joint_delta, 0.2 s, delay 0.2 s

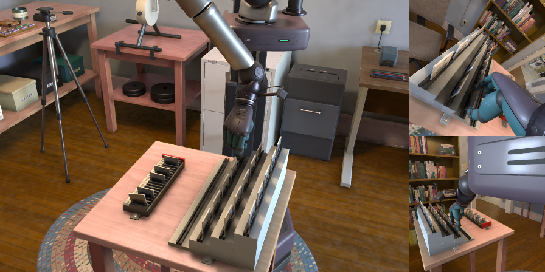R joints 47 79 34 126 18 -60 -45, 420 -50 87, 1 0 -100, 94 -33 1, 30, tips 15 16 125, 15 78 125, 6 44 74, -10 40 66, -22 39 59. Torso joints 877. Base. Camera 1408 -150 720, -86 -1 -51, -2 100 2

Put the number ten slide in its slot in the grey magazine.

R504484509509518501500485t500507499i501493499m500500497r500500497l501500497
